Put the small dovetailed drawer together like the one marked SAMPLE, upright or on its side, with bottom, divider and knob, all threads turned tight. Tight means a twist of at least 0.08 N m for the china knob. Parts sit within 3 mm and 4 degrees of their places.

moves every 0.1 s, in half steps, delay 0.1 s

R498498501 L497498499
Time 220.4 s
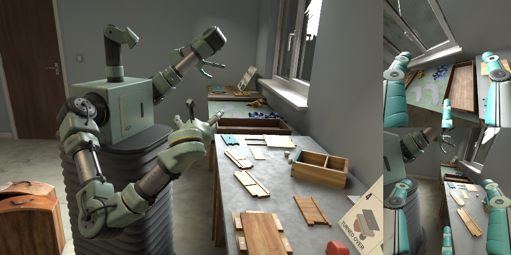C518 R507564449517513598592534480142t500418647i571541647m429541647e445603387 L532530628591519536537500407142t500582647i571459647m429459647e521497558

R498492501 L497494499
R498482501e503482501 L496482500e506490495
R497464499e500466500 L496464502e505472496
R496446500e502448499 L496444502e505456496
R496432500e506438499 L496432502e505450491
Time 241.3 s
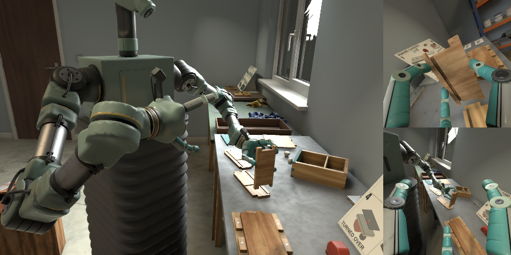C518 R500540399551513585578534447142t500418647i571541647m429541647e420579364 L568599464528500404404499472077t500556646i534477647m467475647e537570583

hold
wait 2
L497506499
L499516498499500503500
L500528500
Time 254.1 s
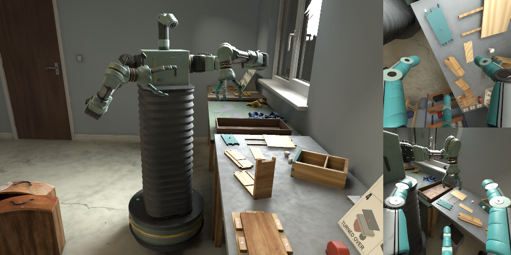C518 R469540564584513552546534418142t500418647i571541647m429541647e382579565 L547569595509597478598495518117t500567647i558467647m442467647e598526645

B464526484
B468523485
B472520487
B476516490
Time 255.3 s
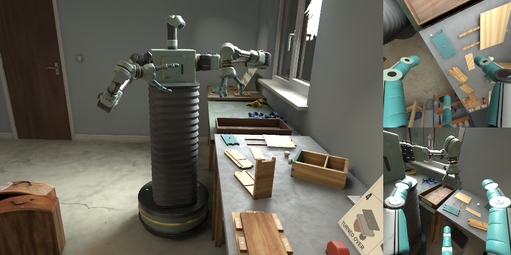C518 R471540590588513546540534415142t500418647i571541647m429541647e385579602 L552569615507597478599495510117t500567647i558467647m442467647e606526664

hold
L498508496505500502500
L496524486513500505500
L491560471521500508500
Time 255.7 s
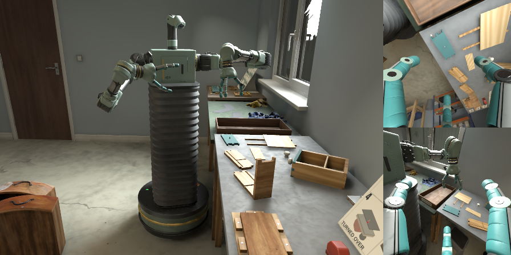C518 R471540590588513546540534415142t500418647i571541647m429541647e385579602 L552571615506598480599496510117t500567647i558467647m442467647e606527663

L490594465527500512500
L490622465527500510500
L492632473524500509500
L494614483516500506500
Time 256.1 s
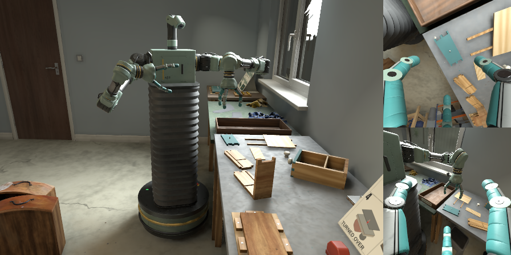C518 R471540590588513546540534415142t500418647i571541647m429541647e385579602 L550585610501600494599500510117t500567647i558467647m442467647e604534658

L496582491509500505500
L497546497
hold
L498504501500500500500
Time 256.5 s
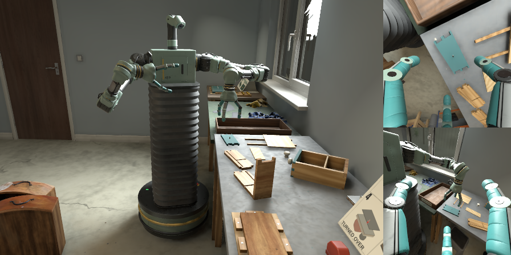C518 R471540590588513546540534415142t500418647i571541647m429541647e385579602 L550599608498600499599502510117t500567647i558467647m442467647e602544656

hold
hold
hold
L500510504
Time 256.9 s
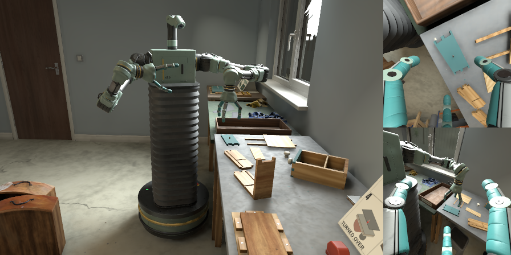C518 R471540590588513546540534415142t500418647i571541647m429541647e385579602 L550600608498600500599502510117t500567647i558467647m442467647e602545656

L499528507
L498562510
L499592512500498500500e491568513
L500612513
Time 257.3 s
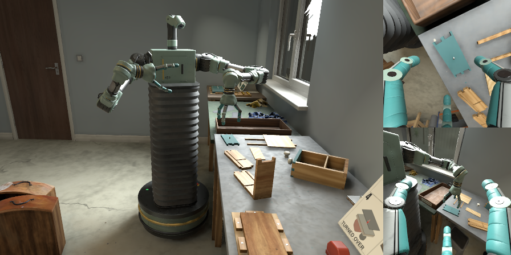C518 R471540590588513546540534415142t500418647i571541647m429541647e385579602 L550606609498600500599502510117t500567647i558467647m442467647e602547657

L500614513499498498500
L501598511
L500576509
L498550505
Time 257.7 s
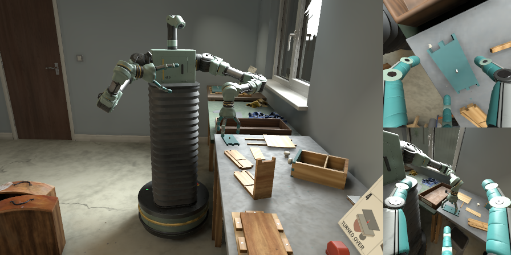C518 R471540590588513546540534415142t500418647i571541647m429541647e385579602 L550625610499600500599501511117t500567647i558467647m442467647e600561660

L497530503
L499514503500500500500
hold
hold
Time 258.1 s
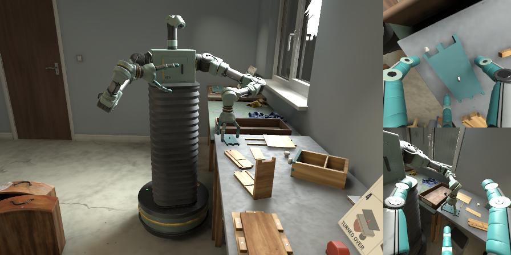C518 R471540590588513546540534415142t500418647i571541647m429541647e385579602 L550629610499600500599501511117t500567647i558467647m442467647e599564661

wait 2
L499500503
L499502503
L499506503
L498506501
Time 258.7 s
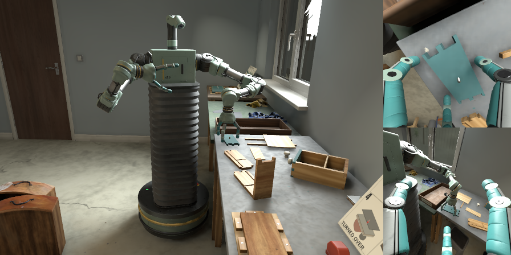C518 R471540590588513546540534415142t500418647i571541647m429541647e385579602 L550630611499600500599501511117t500567647i558467647m442467647e599564661

L498508501
L498506501
L499506503
L499498503
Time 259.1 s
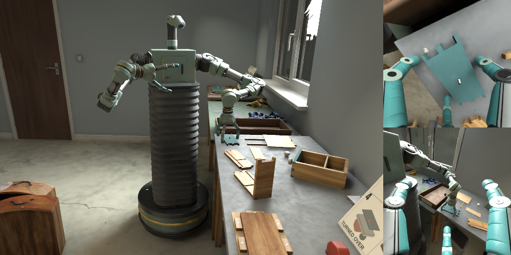C518 R471540590588513546540534415142t500418647i571541647m429541647e385579602 L550631610499600500599501511117t500567647i558467647m442467647e599565661

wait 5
L498496501
hold
hold
Lt500490500i491505500m509505500
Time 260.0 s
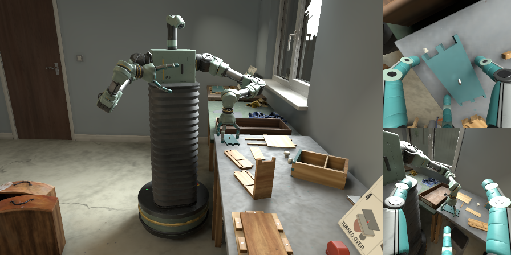C518 R471540590588513546540534415142t500418647i571541647m429541647e385579602 L550631611499600500599501511117t500567647i558467647m442467647e599565661

Lt500488500i483510501m517510501
L499496503t500488500i483510501m517510501
Lt500487499i484509500m515509500
Lt500486499i483510499m515509500
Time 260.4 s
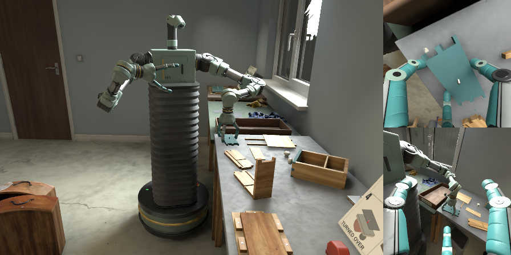C518 R471540590588513546540534415142t500418647i571541647m429541647e385579602 L550631611498600500599502511088t500557647i543474648m458475648e599564661

Lt500485499i484511498m515510498
Lt500482498i485513497m514513497
Lt500479497i487516496m513516496
Lt500478497i489519496m510519496
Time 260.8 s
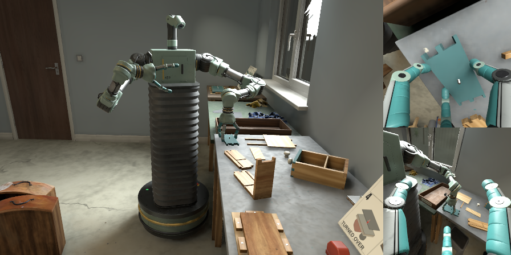C518 R471540590588513546540534415142t500418647i571541647m429541647e385579602 L550631611498600500599502511076t500556646i533476647m466476647e599564661

Lt500476497i491521496m509521496
hold
hold
L500494500
L500486500
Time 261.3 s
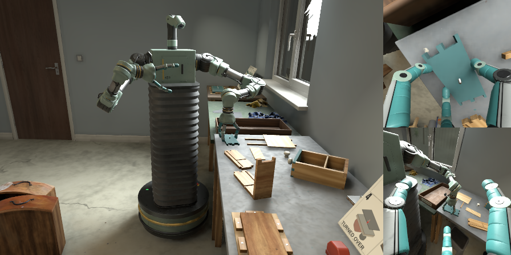C518 R471540590588513546540534415142t500418647i571541647m429541647e385579602 L550631611498600500599502511075t500558646i533478647m467478647e599564661

L499472498498502501500
L499456494497508499500
L500444471492526497500
L502438446486548493500
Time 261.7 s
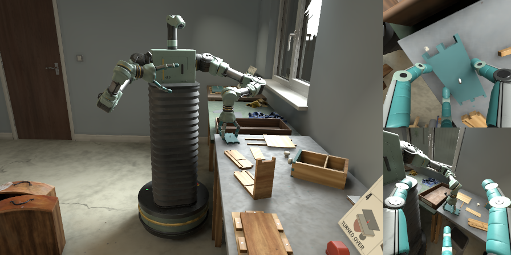C518 R471540590588513546540534415142t500418647i571541647m429541647e385579602 L550628610498600499599502510075t500558646i533478647m467478647e600563661

L502440418477574489500
L504446395470592483500
L505452381467602476500
L506456378463604468500
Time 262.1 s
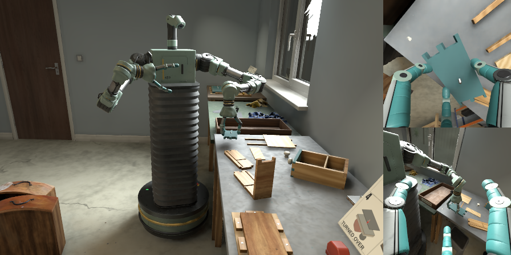C518 R471540590588513546540534415142t500418647i571541647m429541647e385579602 L551618595502599486595494468075t500558646i533478647m467478647e597560654

L505458381462604460500
L506460383461600454500
L504462384461596448500
L505462386462592442500
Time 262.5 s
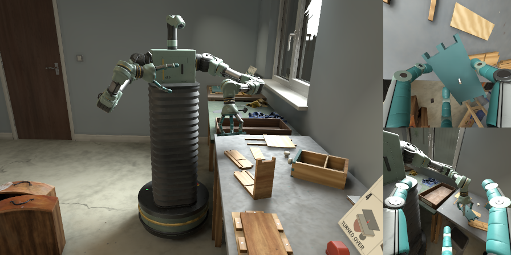C518 R471540590588513546540534415142t500418647i571541647m429541647e385579602 L552611575508592463558465426075t500558646i533478647m467478647e593563649

L504462388462586436500
L504462388461580430500
L503464391461574425500
L503464393463570420500
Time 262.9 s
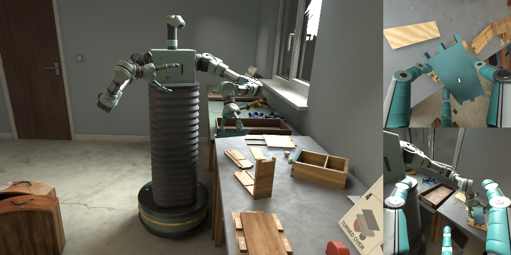C518 R471540590588513546540534415142t500418647i571541647m429541647e385579602 L553606557515580442509441420075t500558646i533478647m467478647e590564645

L504466395463562416500
L502466395463556411500
L501468396463548409500
L501468398463542405500
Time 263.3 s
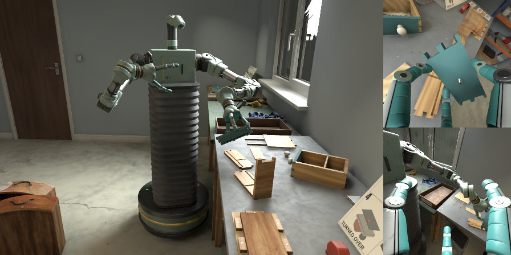C518 R471540590588513546540534415142t500418647i571541647m429541647e385579602 L555599536523555419446438443075t500558646i533478647m467478647e584564639

L502470400464534402500
L502472404464528402500
L501480411466520408500
L500492423470514417500
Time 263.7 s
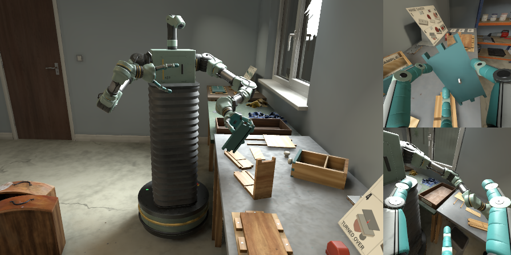C518 R471540590588513546540534415142t500418647i571541647m429541647e384579602 L556594519528523407411469466075t500558646i533478647m467478647e576565631

L498510444476508438500
L498526463483504459500
L499534483490502478500
L498530496
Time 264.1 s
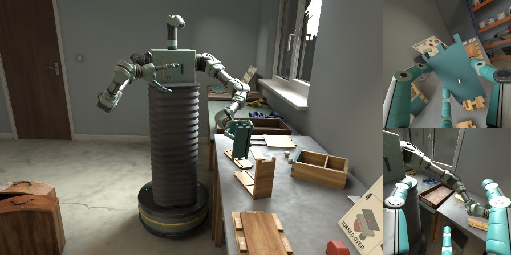C518 R471540590588513546540534415142t500418647i571541647m429541647e384579602 L556595509528503404404496472075t500558646i533478647m467478647e568568627

hold
L500506504500500500500
hold
hold
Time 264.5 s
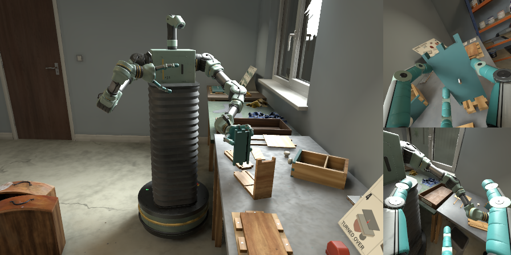C518 R471540590588513546540534415142t500418647i571541647m429541647e384579602 L556599509528500404404500472075t500558646i533478647m467479647e564571626

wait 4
L502496504
hold
hold
L502506504
L503516505500502500500
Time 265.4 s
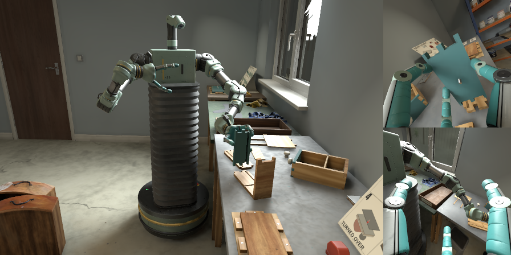C518 R471540590588513546540534415142t500418647i571541647m429541647e384579602 L557599509528500404404500472075t500558646i533478647m467479647e564571626

L503528505
L503532505
L502528504
L502518504
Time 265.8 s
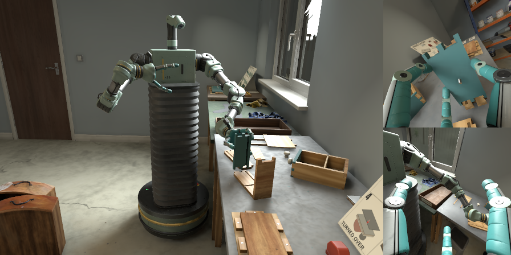C518 R471540590588513546540534415142t500418647i571541647m429541647e384579602 L557604509527500404404500473075t500558646i533478647m467479647e563573626

L502508504
hold
hold
hold
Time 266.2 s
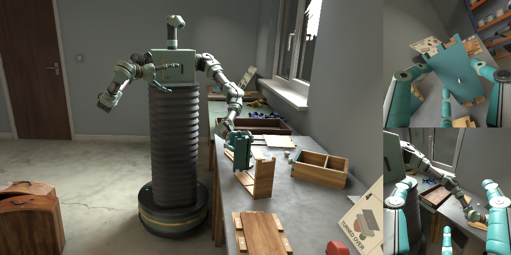C518 R471540590588513546540534415142t500418647i571541647m429541647e384579602 L557606509527500404404500473075t500558646i533478647m467479647e561574626

hold
L499498503
L499500503
L499504503
L500506504
L498508505
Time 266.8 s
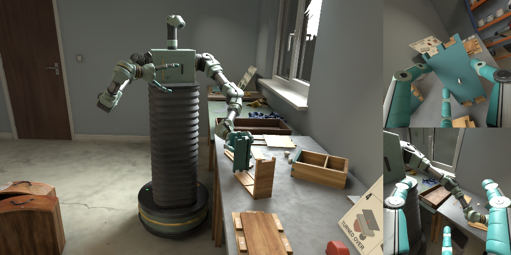C518 R471540590588513546540534415142t500418647i571541647m429541647e384579602 L557607509527500404404500473075t500558646i533478647m467479647e561574626

L498508505
L499508503
L501508502
L501508502
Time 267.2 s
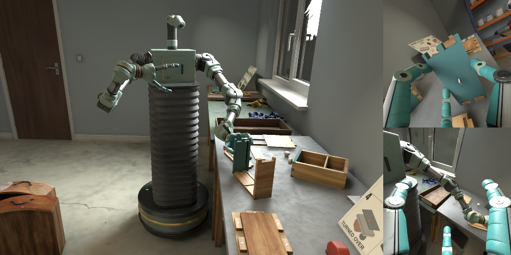C518 R471540590588513546540534415142t500418647i571541647m429541647e384579602 L557609509527500404404500473075t500558646i532478647m467479647e559575626

L500506504
L500504504
hold
hold
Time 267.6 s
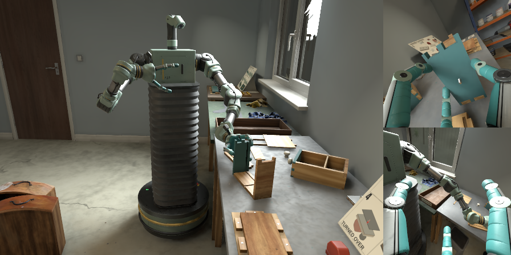C518 R471540590588513546540534415142t500418647i571541647m429541647e384579602 L557610509527500404404500473075t500558646i533479647m467479647e558576626

hold
Lt500497501i491509498m509510498
Lt500499500i498505499m502505499
Lt500500499i501499500m499499500
Lt500499500i505497500m496498500
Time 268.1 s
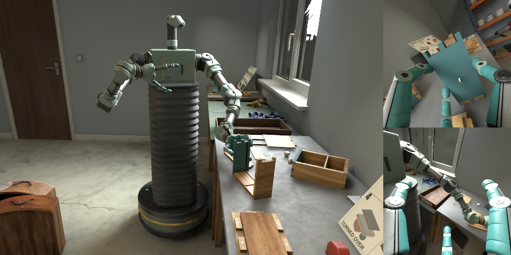C518 R471540590588513546540534415142t500418647i571541647m429541647e385579602 L557610509527500404404499473073t500562646i530481647m469480647e558576626

Lt500501500i505496500m494497500
Lt500502500i506497500m494498500
Lt500511500i520491499m479490499
Lt500513501i523489500m476489500
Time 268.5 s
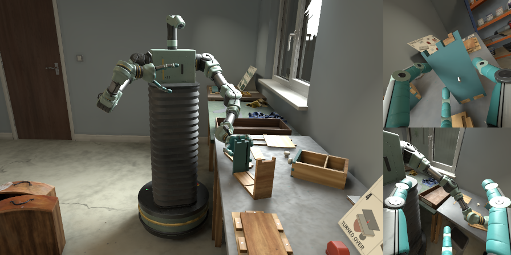C518 R471540590588513546540534415142t500418647i571541647m429541647e385579602 L557611509527500404404500473082t500563646i535477647m465477647e558576626

Lt500508501m481491500
Lt500500501i510495499m491496499
L499496507t500495500
L497496512t500493500
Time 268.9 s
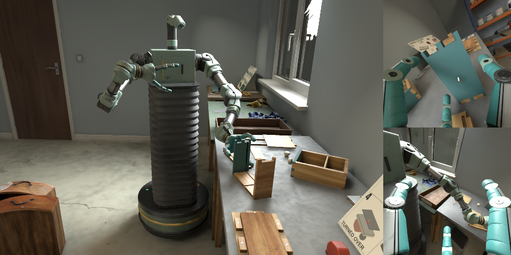C518 R471540590588513546540534415142t500418647i571541647m429541647e384579602 L557611509527500404404500473121t500573646i557466647m443467647e558576626

L494494525
L491490537i500501500
L489476549
L488464554
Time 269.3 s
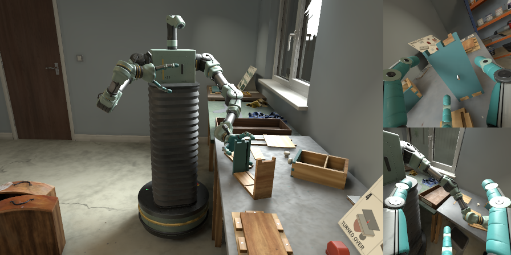C518 R471540590588513546540534415142t500418647i571541647m429541647e384579602 L556610513527500404404500473117t500567646i558466646m443466646e563577629

L490456546
L494458534
L496470520
hold
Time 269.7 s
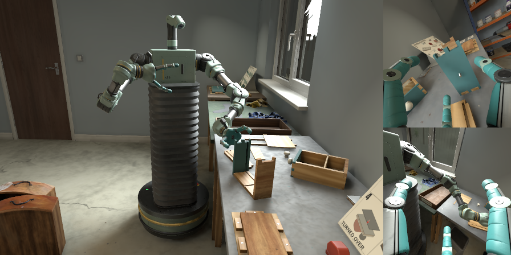C518 R471540590588513546540534415142t500418647i571541647m429541647e384579602 L554605519527500404404500473117t500567646i558467646m443466646e569576632

hold
hold
hold
Lt500503500i502499500m498499500
Lt500514498i512493498m488493498
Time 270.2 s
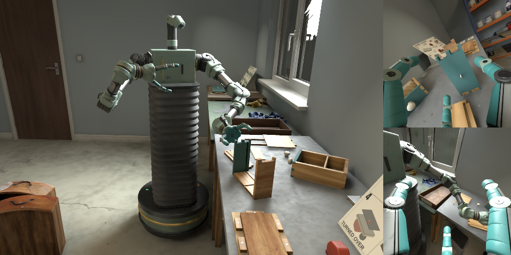C518 R471540590588513546540534415142t500418647i571541647m429541647e385579602 L554603520527500404404500473118t500567646i558467646m442466646e571575633

Lt500527491i525485491m474485491
Lt500534485i532481484m467481484
Lt500528485i527484484m472484484
Lt500518488
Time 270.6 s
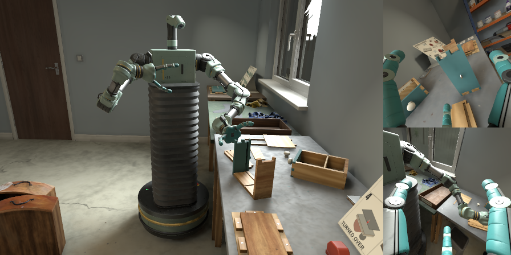C518 R471540590588513546540534415142t500418647i571541647m429541647e385579602 L554603520527500404404500473142t500597637i584451637m416451637e571575633

Lt500508493
hold
hold
L504494509502498510500t500492506i492505505m509505505
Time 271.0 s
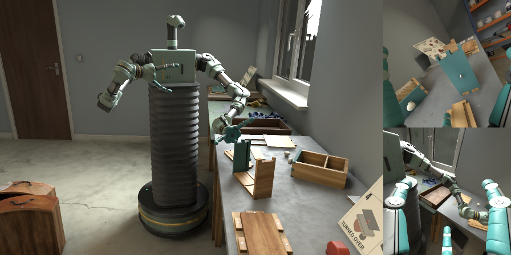C518 R471540590588513546540534415142t500418647i571541647m429541647e385579602 L554603520527500404404500473142t500609627i595445629m404444629e571575633

L510490517506496523500t500498502i497502503m504502503
L523484536514492549500t500491506i488507509m512507509
L534478550518486573500t500496504i496502503m502502501
L543474564521480594500t500494505i497502501
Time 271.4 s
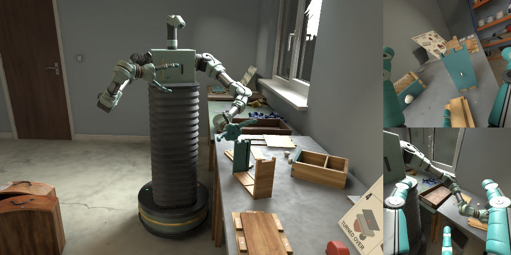C518 R471540590588513546540534415142t500418647i571541647m429541647e385579602 L556602523529509405406485470142t500603632i588449635m412449635e574575635

L547474573523472602500i500500499m500500499
L549476579523464606500t500495503i493504504m504502503e559474548
L552480580521458607500t500499500i499500500m502501501e553474544
L552482580517448604500
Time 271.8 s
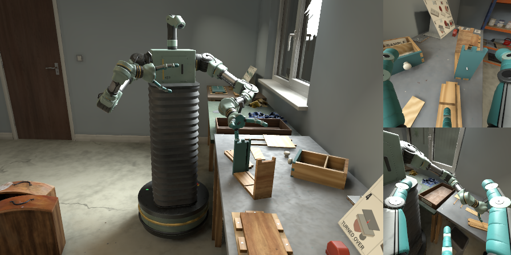C518 R471540590588513546540534415142t500418647i571541647m429541647e384579602 L565599536530541414441437449142t500597637i583452638m415451637e587570646

L553484581516440603500t500502499i503498498
L555486585517432598500
L557488586515426594500
L558492588512418589500
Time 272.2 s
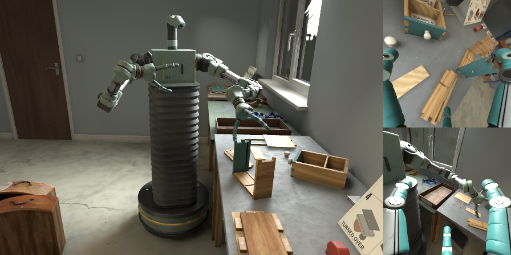C518 R471540590588513546540534415142t500418647i571541647m429541647e385579602 L573598548529562427495425434142t500599636i585450636m415451636e592568651

L559494590511412585500
L560498591508404580500
L561500593506398574500
L561504595503392569500
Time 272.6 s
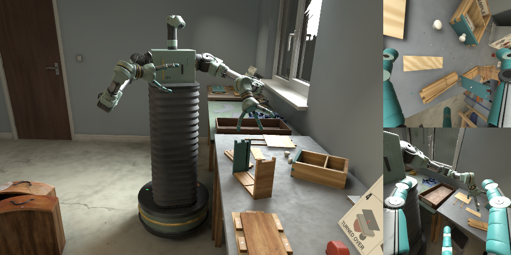C518 R471540590588513546540534415142t500418647i571541647m429541647e385579602 L584598566526581447568445450142t500599636i586450635m415451636e598565660

L562506597499388564500
L565510598495382557500
L565514598491378553500
L565518598488376545500
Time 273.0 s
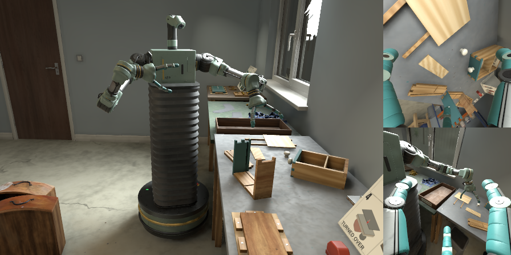C518 R471540590588513546540534415142t500418647i571541647m429541647e385579602 L595601582526589462596475508142t500599636i586450635m415451636e604561669

L564520600483374541500
L564524600477374537500
L564526600474374534500
L562530597469378528500
